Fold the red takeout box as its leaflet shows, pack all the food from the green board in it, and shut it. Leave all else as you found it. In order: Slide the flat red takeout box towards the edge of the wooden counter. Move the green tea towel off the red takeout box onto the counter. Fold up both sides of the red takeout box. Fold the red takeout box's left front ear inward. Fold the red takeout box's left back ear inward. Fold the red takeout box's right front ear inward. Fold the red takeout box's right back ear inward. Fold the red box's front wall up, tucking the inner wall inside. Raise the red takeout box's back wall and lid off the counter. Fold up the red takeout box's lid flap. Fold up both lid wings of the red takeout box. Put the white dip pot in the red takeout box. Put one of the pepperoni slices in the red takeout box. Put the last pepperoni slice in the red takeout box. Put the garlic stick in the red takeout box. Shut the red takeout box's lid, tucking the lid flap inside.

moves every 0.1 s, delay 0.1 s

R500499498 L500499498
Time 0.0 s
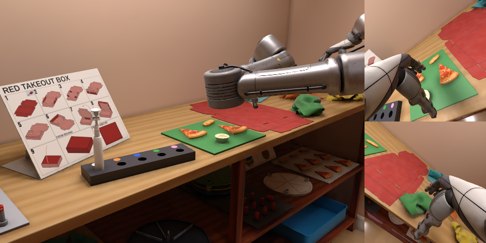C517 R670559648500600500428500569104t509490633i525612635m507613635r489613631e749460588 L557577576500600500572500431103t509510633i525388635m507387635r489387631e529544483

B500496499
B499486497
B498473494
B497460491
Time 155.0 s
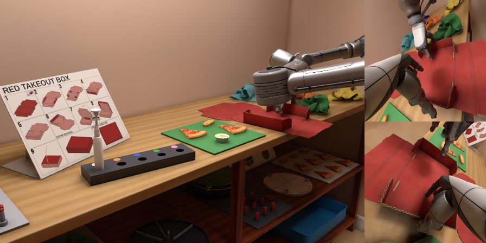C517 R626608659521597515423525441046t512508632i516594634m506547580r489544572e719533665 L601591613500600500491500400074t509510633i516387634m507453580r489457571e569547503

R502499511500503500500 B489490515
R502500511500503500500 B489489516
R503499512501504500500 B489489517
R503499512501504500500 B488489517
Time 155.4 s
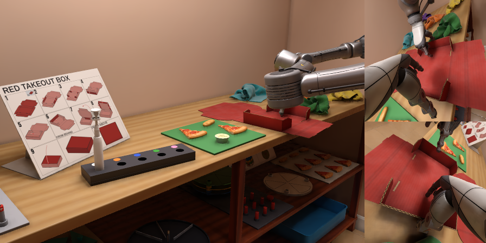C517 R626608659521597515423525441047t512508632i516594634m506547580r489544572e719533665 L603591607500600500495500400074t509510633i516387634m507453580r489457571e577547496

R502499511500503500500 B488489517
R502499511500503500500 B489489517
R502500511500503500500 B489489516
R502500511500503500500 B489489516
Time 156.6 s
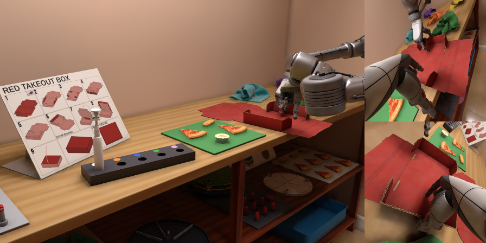C517 R626608659520597515423525441047t512508633i516594634m506547580r489544572e719533665 L609591592500600500508500400074t509510633i516387634m507453580r489457571e596547479

hold
hold
hold
hold
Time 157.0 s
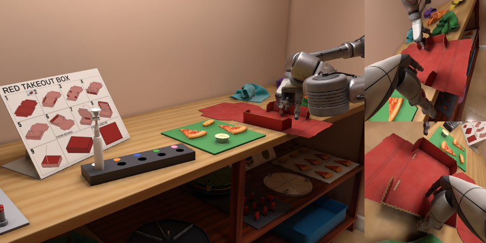C517 R626608660520597515423526441047t512508633i516594634m506547580r489544572e719533665 L610591592500600500508500400074t509510633i516387634m507453580r489457571e597547479

Li501500500m500500501
Li503500500m499499514r500501506
Li506500501m498487536r499497530
Li507499500m499454549r498466555
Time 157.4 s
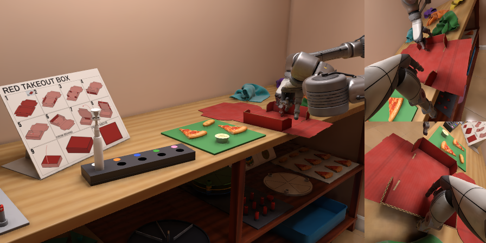C517 R626608659520597515423526441047t512508633i516594634m506547580r489544572e719533665 L610591591500600500508500400072t509510633i518390635m506453591r489458576e597547479

Lm501440537r500435549
Lm502453515r501438524
Lm501476501r501470503
Lr500488498
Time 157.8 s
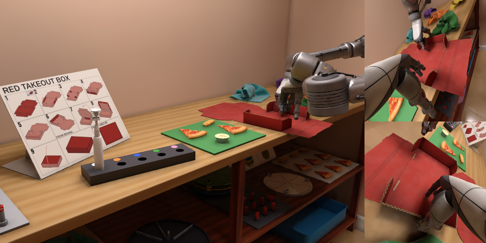C517 R626608660520597515423526441047t512508633i516594634m506547580r489544572e719533665 L610591592500600500508500400103t509510633i524388635m507392636r489394633e597547479

hold
R501501499
R501503499
R501506499
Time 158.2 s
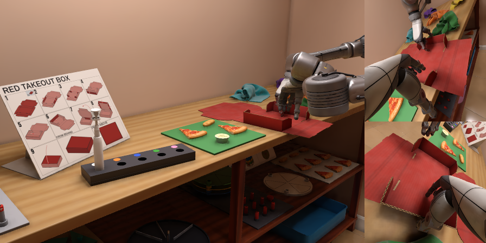C517 R626608659520597515423525441046t512508633i516593634m506547580r489544572e719533665 L610591591500600500508500400103t509510633i524388635m506387635r488387631e597547479

R502509500
R503511500500503499500
R504513498501509498500
R505514498501512498500i500505502
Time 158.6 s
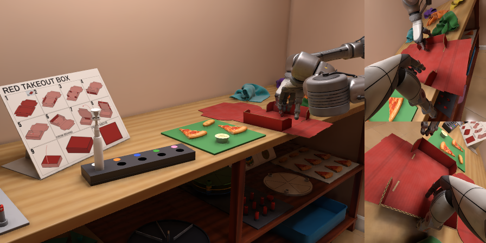C517 R626609659519597514421523444045t512508633i516590633m506547580r489544572e720534665 L610591591500600500508500400103t509510633i524388635m506387635r488387631e597547479

R506515498501513498500
R507516498501514497500i500508502
R507516497501514496500t500501500i500510501
R507516498502510495500i501512500
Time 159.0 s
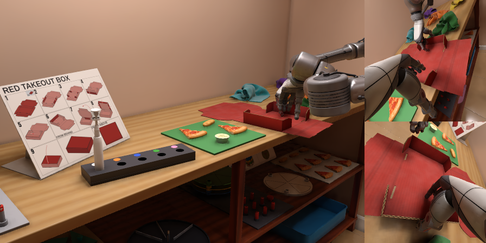C517 R626609657519598509411521461044t511507633i516587635m506547580r489544572e723533666 L610591591500600500508500400103t509510633i524388635m506387635r488387631e597547479

Rt501503499i501513500
R505517500i500514500
Ri500514500
Ri500515500
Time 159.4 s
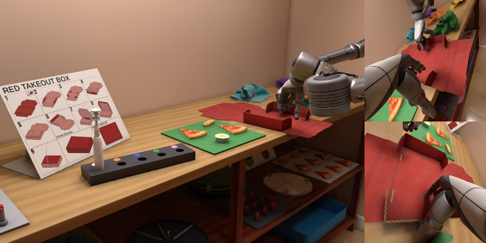C517 R627609657520598508408521466044t512507633i517589634m506547580r489544572e724533667 L610591591500600500508500400103t509510633i524388635m506387635r488387631e597547479

Ri500516500 L512504496503498500500
Ri499517500 L532510489507496501500
Rt500502501i499518500 L545515483510495502500
L549516483511494501500
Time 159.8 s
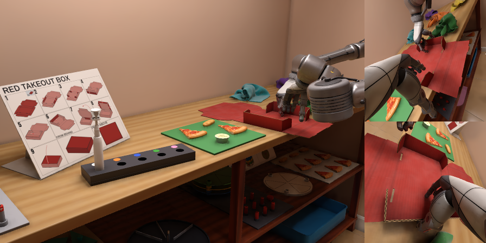C517 R627609657520598508408521466044t512508632i517589634m506547580r489544572e724533667 L619594588498600507512507401103t509510633i524388635m506387635r488387631e600557474

Rt500503501i499519499 L547518486511493501500
Ri499520498 L544520491511492502500
Ri499521498 L540523497511490503500
Rt500503500 L536526502511488503500
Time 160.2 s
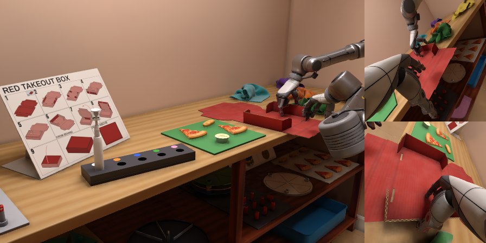C517 R627608657520598508408521466044t512508633i517590635m506547580r489544572e724533667 L638601583493597523523524406103t509510633i524388635m506387635r488387631e612582471

Ri499522497 L534528504511486504500
L534529504511486504500e553556505
Rt501502499i499523497 L529530504511488504500e550545500
L522531505510491504500e544534494
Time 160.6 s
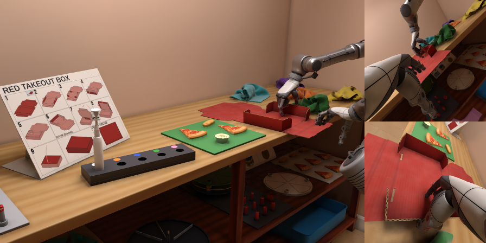C517 R627609657520598508409521466044t512509633i517591634m506547580r489544572e724533667 L653612585482591537539541418103t509510633i524388635m506387635r488387631e633606472

Ri498523498 L511530506508494504500e531521491
Rt500501500i498524498 L500526507507498503500e516509490
L490518510
R502517499501501495500i499524497 L484508513
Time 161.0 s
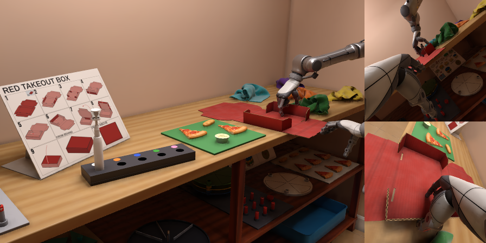C517 R627608657520598508408521466044t512509633i516591635m506547580r489544572e724533667 L656624588474585546542552426103t509510633i524388635m506387635r488387631e642611469

Rt500501500 L487495511500500500500
Rt500499500i501523496 L493484506t500498501i500501501m500501500r500498500
Ri502520497 L496478504i500502501r500496499e489494510
L496476504t500499500r500497499e487492512
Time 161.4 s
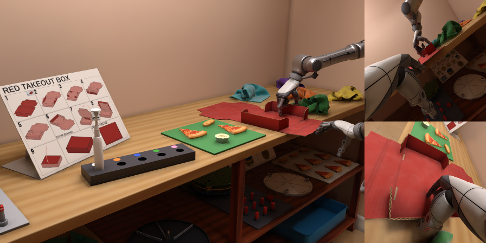C517 R627608657519598508408520467046t512509633i514596634m506547580r489544572e724533667 L652621592473585546542553427103t509510633i524388635m506391635r488392632e639610472

Ri503518498 L495476506t500497500i500503500m500501500r500500499e489493514
Ri504518498 L494477507500499500500t500495501i500501500m500502500e491495516
Ri504517498 L493477508500498500500t500484503i500507502m500505500
Ri504516499 L492478509499497500500t500499500i501499500m500500499r500499500
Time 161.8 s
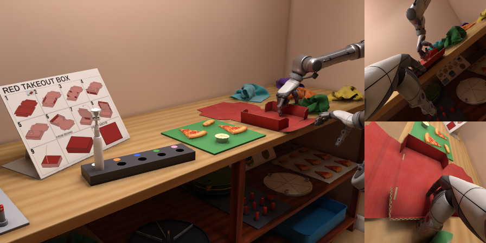C517 R627608657519598508408520467047t512509633i515597634m506547580r489544572e724534667 L650611594473585546543553427096t510505634i524392636m506393635r489395632e635608479

L492478510500497500500t500501499i501502499m500501500r500499500
Ri504515499 L490480511500496500500i500499499m500501500r500499499
Ri504515499 L489482512500496500500t500499499m500503500r500501499
L488483514500495500500t500498500i500502499e494493524
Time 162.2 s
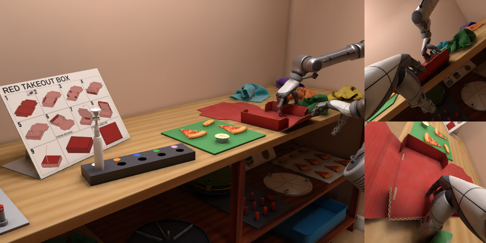C517 R627608658519598508408520467047t512509633i515596634m506547580r489544572e724533667 L646602599471585544547553429091t510502634i525394636m506396635r489398632e634606488

Ri504514499 L488484514499495499500
L486485515498496499500t500499500i500504500
Ri504513500 L485488516498496499500t500499500i500501500m500501500r500501500
L484490516498495498500t500489501i500506501m500504500r500503500
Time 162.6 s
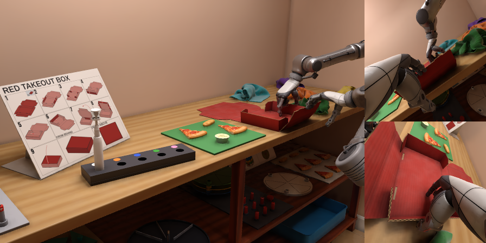C517 R627608658519598508408520467047t512508633i516596634m506547580r489544572e725533667 L641595605469586540552551431085t510500634i525398635m506399635r489400631e632603499

Ri505512500 L484492516498495498500t501478500i499512501m500507500
L484494517497495498500t502465497i499520500m500510500r500503500e497490522
L483496518498494498500t501472495i499518499m500510499r499503500e498490522
Ri505511499 L483499518499493499500t499509500i501501499m500503500r499507500e501492521
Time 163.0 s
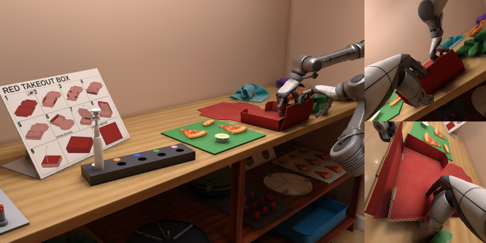C517 R627608658518598508408520467047t512508633i516596635m506547580r489544572e725533667 L634592612469588535559547434043t515472633i524415636m507409635r489405631e631599508

L484502517499493499500t496521502i501492500r499504500e503494518
Ri505511500 L486504515498495498500m500497501r500502500e503495515
Ri504510500 L488506512499497498500t499507500e501496510
L488507510m500498501r500499500
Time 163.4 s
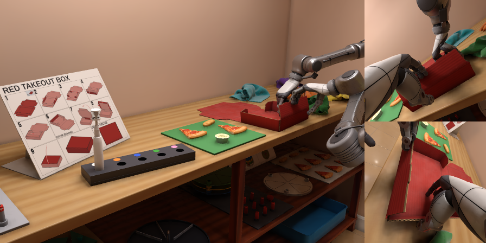C517 R627608658518598508408520467047t512508633i516596634m506547580r489544572e725533667 L628593619468590530566544439059t512487634i524413636m507411635r488410631e632597515

Ri504509500 L491507507500499500500i501496500r500499500
Ri504509501
Rt500500501i504508501 Li500494500m500498500
L498502500i500493500
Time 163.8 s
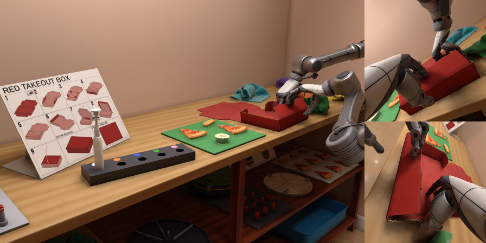C517 R627608658518598508408520467047t512508633i516595635m506547580r489544572e725533667 L626594621467590530566544440060t512488634i525413635m507411635r488409631e632597515

R504518496 Lm500498500
Ri504508500 L499502499i501492500
L501502497
Rt500502500i504507500 L501501496i501492500
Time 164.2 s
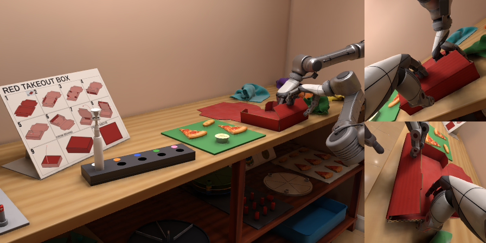C517 R627608658518598507408520467048t511507633i516595635m506547580r489544572e724533667 L626594621467590530566544440061t512488634i525412635m507409635r488409631e632597515

L500501498i500493500
Lm500501500
Rt500503499i504506500
Li500493500
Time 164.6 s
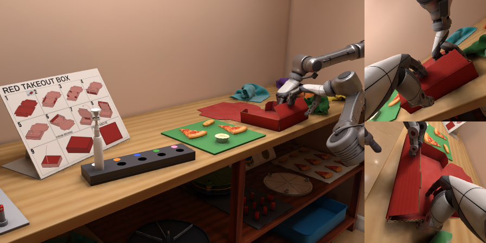C517 R627608658518598507408520467048t512507633i516595634m506547580r489544572e724533667 L627594621467590530566544440062t512488634i525410635m507409635r488409631e632597515

R504518495501501493500
R505518494501504493500i504505501
R505518494501506494500
R505518493501507494500
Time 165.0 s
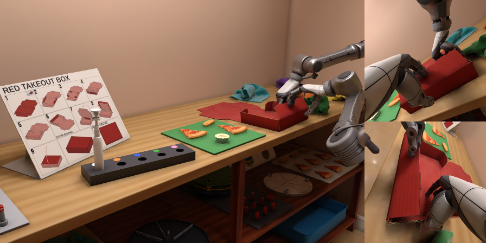C517 R627609657519598506406520473047t512508633i517595634m506547580r489544572e725533667 L627594621467590530566544439062t512488634i525410635m507409635r488409631e632597515

R505518493501507493500i503504501
R505518492501507493500t500502500
R505518493501506493500
Ri502503501
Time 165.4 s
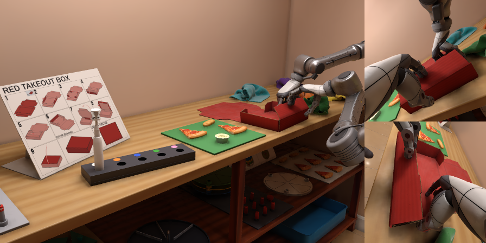C517 R627608656520598503404520482047t512508633i517595634m506547580r489544572e726534667 L627594620467590530566544440062t512488634i524410635m507409635r488409631e632597515

hold
R505518496 Li501493500
Li501494500
Rt500502501i501503502 L494504503499501499500i501498500r500503500
Ri501502502 L486507507498502498500t500491500i500505500m500503500r500505500
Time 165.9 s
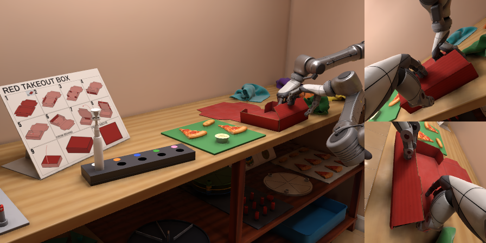C517 R627608656519598504404520483047t512508633i517595634m506547580r489544572e726534667 L626594621468590530566544439062t512488634i525411635m507409635r488410631e632597515

L482509509496502496500t501480497i499510499m500506499r500505500
L482510509494502494500t503466492i498517497m500510498r500505500
Ri501502500 L485511507491501491500t502471492i499517497m500511498
L488512506489500489500t498513503i500496502m500500502e495487514
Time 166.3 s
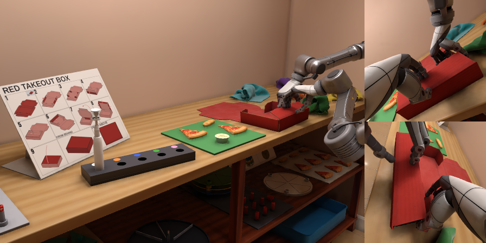C517 R627608656519598503404520482047t512507634i516595635m506547580r489544572e726534667 L621597625476594523568533434019t518459629i524426633m507421633r488416631e630593517

Rt501503499 L491514505487500488500t495524506i501490503m500497502e492483515
L492517505487500487500t494531507i501486503m500495502e489479514
Ri502500501 L494519503489499490500t494534506i501490501e491484508
R503519498i503500501 Lt493537505
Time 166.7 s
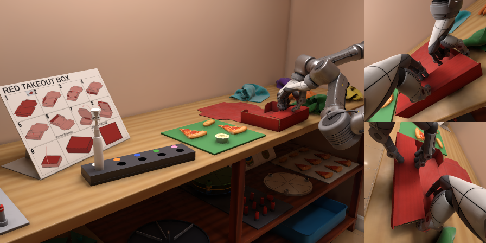C517 R627608655519598504404520483047t512508633i515595634m506547580r489544572e726534667 L619597626493599509571511431027t517461629i525415636m507419635r489417631e625584524

Ri503499501 L497519498497500499500t493541504i500501500m500497501
R504519498501500493500 Lt493544503i500504499
Lt492546503m500496501
Lt492547502i500502500
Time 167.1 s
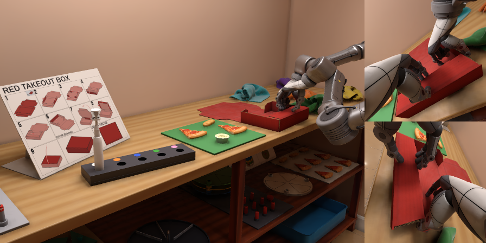C517 R627609655519598504403519483047t512508633i516595634m506547580r489544572e726534667 L618597627494600507572510431032t516466630i525417635m507418635r488417631e625583525

Ri503499501 L500517496t492550499i500498500m500495500r500497500
Ri503498501 L500510496t492548496i500494500m500494499r500494500
Rt501503500 L500493498t498518495i500493500m500494500r500492500
L504486496503501503500t499504499r500495500
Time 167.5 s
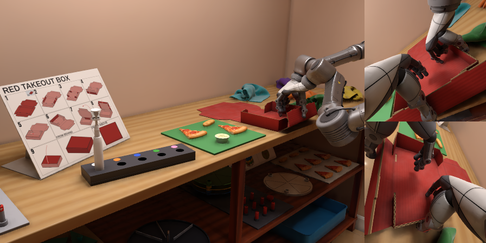C517 R627609655519598504403519483048t511507633i516594634m506547580r489544572e726534667 L619598626494600506572508431091t508519629i525412635m507410635r488411631e625584524

R506517498 L505489494505500505500t502482505m500499500
Ri502499502 L506495492506500506500t504474506
Rt501504501 L506499491506500506500t503477504
L505500490507501507500t503482501
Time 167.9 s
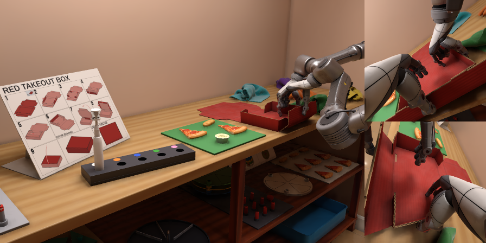C517 R627608655519598504403520483048t511507633i516594634m506547580r489544572e726533667 L621595623486598514570520432071t511497634i525410636m507410635r488409631e625587520

Rt501505501 L504500492506500506500t502487499
L502501496503500503500t502490499
hold
Lt500498500
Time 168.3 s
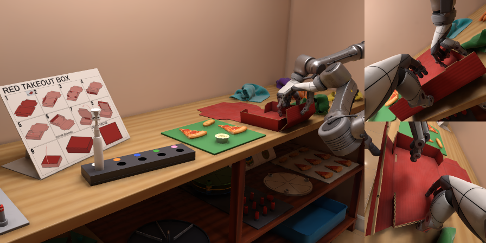C517 R627608655519598504403520483048t511507633i516594635m506547580r489544572e726533667 L623595621480596519569528433059t513485633i525410636m507410635r488409631e626589517

hold
Ri502498501 Lt500501500
hold
Rt501506500 L498502501t500502500
L497502501
Lt500502500
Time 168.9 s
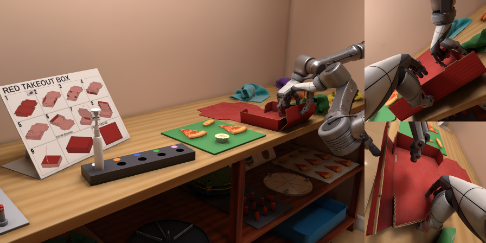C517 R627608655519598504403520483048t511507633i516594635m506547580r489544572e726533667 L622595621480596519569528433061t513487633i525410636m507410635r488409631e626589517

hold
Lt500501501
hold
R505518498501499493500
R505518498501498493500
R505518499501498493500
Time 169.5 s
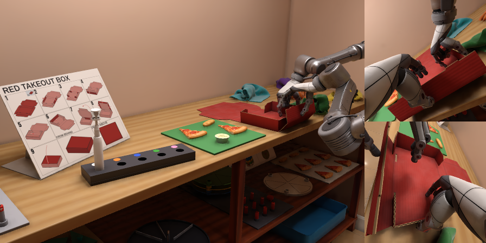C517 R627608655519598504404519482048t511507633i516594634m506547580r489544572e726533667 L622595622480596519569528433063t512489634i525410636m507410635r488409631e625589517

R505518499501497493500i502497501
R505518499501497493500
R506518499501497493500
R506518499i503498501
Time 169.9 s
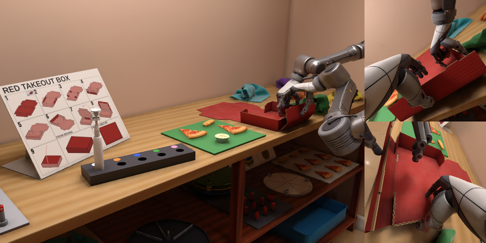C517 R626609656519598505404519479047t512507633i516593634m506547580r489544572e726534667 L622595621480596519569528433063t512489634i525410636m507410635r488409631e625589517

R506518499501498493500
hold
Lt500500499
hold
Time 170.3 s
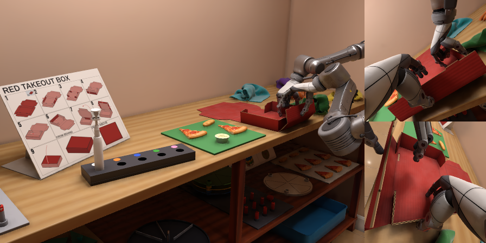C517 R626609656519598506405519477046t512508633i516593634m506547580r489544572e726534667 L622595621480596519569528433063t512489634i525410636m507410635r488409631e625589517

Rt501504500 L504494495501500501500t500503500i500496500m500496500r500496500
Ri504498502 L514480486503500503500t499507500i500492500m500493500r500493500e496498497
Rt501503500 L523476476505501505500t499506500
L530488468508504508500
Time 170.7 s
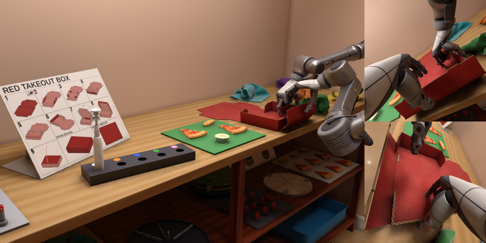C517 R626609656519598505405519477046t512508633i516593634m506547580r489544572e726534667 L627588616476594524567534434075t511495634i525403636m507403635r488403631e625589515

L529504468509506508500
L521517474506507506500e502517465
L511522485503506504500e500511471
Rt500502500 L501520497e500506481
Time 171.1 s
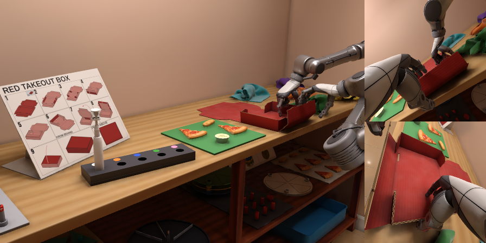C517 R626609656518598506405519477046t512509633i516593634m506547580r489544572e726534667 L637593606469588535557547432077t511496634i525402636m507403635r488402631e626597501

L494513505t500499500i500501500m500501500e500501494
L491503511500498499500e499498506
L488496515500496499500t500498500i500503500m500502500r500502500
Rt500502500 L486495517500495500500t500494500
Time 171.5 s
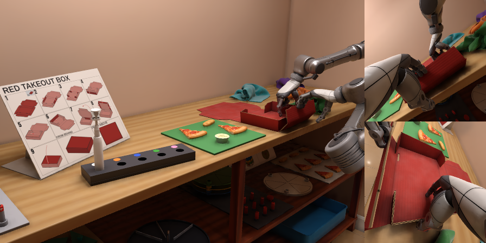C517 R626609656518598506405519477046t512508633i516593635m506547580r489544572e726534667 L633595610469588535559547434074t511495634i525404636m507404635r488403631e626596503

Ri503499501 L485497517500495500500t501487500i499505500m500503500r500504500
L485498517499495499500t501478499i499510500m500506500
L485500517499496498500t501479498i499511499m500508499r500504500
Rt500501500i504499502 L485503516499498498500t499508500i500498500m500501500r500502500e497492510
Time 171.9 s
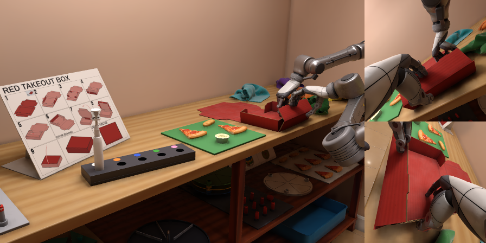C517 R626609656518598506405519477046t512508633i516593634m506547580r489544572e726534667 L627594617468589531564545438044t515474633i524415635m507412635r488407631e627594510

L486505514498500499500i501493500m500497501
L488507510497500498500i501491500m500496501
L491506507498500498500i501494500
Li500499500
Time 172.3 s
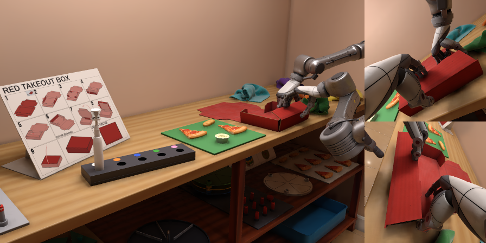C517 R626608656518598506405519477046t512508633i516593635m506547580r489544572e726534667 L622597622470591528565541436064t512489634i525407635m507410635r488408631e625591513

Ri503500501 L498501501500500499500i500502500
Rt500502500 L499501500m500498500
hold
Lm500498500
R506518499501496492500
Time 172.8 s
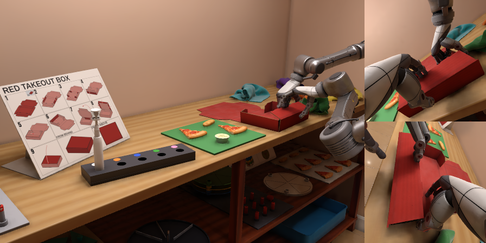C517 R626608656518598506405519477046t512508633i516593635m506547580r489544572e726534667 L622597622471591528565541436064t512489634i525409635m507409635r488408631e626591513

R506518500501494493500
Ri504500501
Rt500500501 Lm500498501
Rt500499500
